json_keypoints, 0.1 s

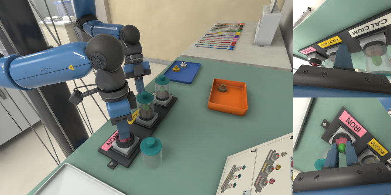R 375 -140 77, 0 1 -100, -66 75 0, 21. L 344 52 64, 29 -35 -89, 77 64 0, 0. Base. Camera 574 -387 403, -35 74 -58, 92 39 -7
{"right": {"points": [374.5, -140.4, 196.6, 388.5, -155.1, 76.6, 361.1, -124.4, 76.6]}, "left": {"points": [310.0, 94.1, 170.9, 352.1, 58.8, 63.8, 336.8, 46.0, 63.8]}, "base": [0.0, 0.0, 0.000]}

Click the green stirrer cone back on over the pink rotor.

{"right": {"points": [374.6, -140.5, 195.7, 392.8, -160.4, 75.6, 356.3, -119.3, 75.8]}, "left": {"points": [309.9, 94.2, 170.9, 352.0, 58.9, 63.8, 336.6, 46.1, 63.9]}, "base": [-0.1, 0.1, 0.000]}
